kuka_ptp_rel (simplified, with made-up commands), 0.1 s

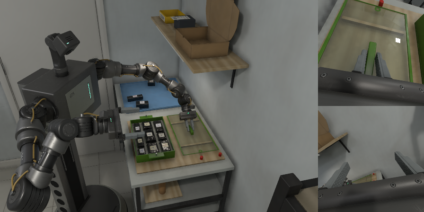R joints 72 55 -33 141 -60 -35 -42, 536 -200 1331, 84 53 -7, 50 -82 -27, 110. L joints 69 51 -103 59 -20 38 -125, 639 400 864, 39 -66 -65, -86 -51 0, 22. Torso joints 795. Base. Camera 860 -924 1919, -26 79 -55, 95 31 0

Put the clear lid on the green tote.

L: GRIP(7.6)
